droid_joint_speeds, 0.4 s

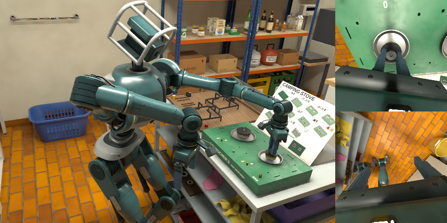R joints -23 130 23 115 -58 71 -144, 389 -304 1036, 0 0 -100, 0 -100 0, 110. L joints 85 18 -80 49 80 -94 -120, 617 169 933, 0 0 -100, -49 87 0, 25. Torso joints 374. Base. Camera 653 -1040 1662, -37 81 -45, 90 44 4

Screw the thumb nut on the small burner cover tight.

[0.00, 0.00, 0.00, 0.00, 0.00, 0.00, 0.00, 0.00, 0.02, 0.00, -0.06, 0.00, 0.05, 0.02, -1.76, 1.00, 0.000, 0.000, 0.000, 0.000]
